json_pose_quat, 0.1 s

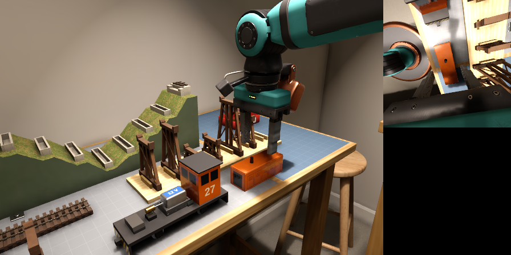R 438 -24 89, 0 0 -100, 100 -5 0, 64. Camera 105 412 341, 74 -57 -37, -62 -78 -5
{"arm": {"position": [0.438, -0.024, 0.089], "rotation": [0.001, 0.724, 0.690, 0.002], "gripper": 0.064}}

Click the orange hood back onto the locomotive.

{"arm": {"position": [0.439, -0.026, 0.051], "rotation": [0.001, 0.721, 0.693, 0.002]}}
